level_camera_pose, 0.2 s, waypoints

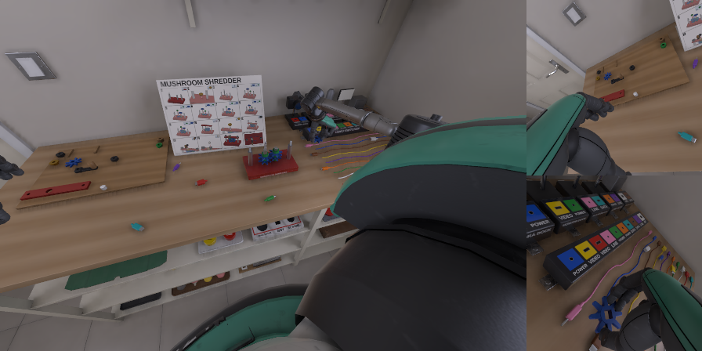R 248 454 645, -1 100 -1, 86 2 51, 32, tips 15 22 124, 24 70 126, 6 68 125, -9 41 62, -21 39 56. L -435 248 182, 0 100 0, 60 0 -80, 96, tips 15 12 123, 21 -106 124, 4 -106 125, -13 -107 122, -28 -104 102. Base. Head -37 46. Camera 528, 1 74 68, 100 -2 0
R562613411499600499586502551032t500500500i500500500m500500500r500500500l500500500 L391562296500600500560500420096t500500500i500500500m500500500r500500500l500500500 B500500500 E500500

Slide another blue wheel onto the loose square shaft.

R562614411499600498586502551017t501504499i499497499m500499500 E500499
